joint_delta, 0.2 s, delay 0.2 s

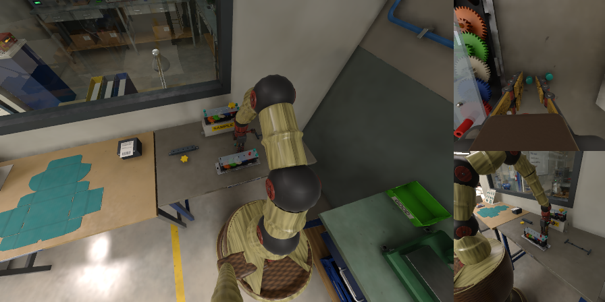R joints 9 20 38 90 0 31 -97, 566 -85 22, -1 0 -100, 100 -3 -1, 30. Torso joints 273. Base. Camera 45 169 891, 51 -17 -84, -31 -95 0

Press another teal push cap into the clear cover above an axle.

R500500500500500500500470 B500500500
